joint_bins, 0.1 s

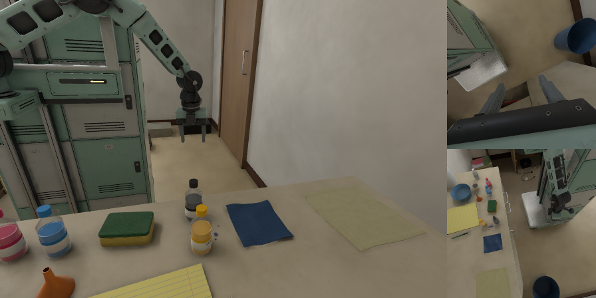R joints -76 57 19 86 -23 38 119, 228 471 836, -4 6 -100, 25 97 5, 70. Torso joints 688. Camera 1020 348 1166, -87 27 -42, 28 96 5

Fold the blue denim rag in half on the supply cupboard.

135 128 127 125 133 127 129 70 128
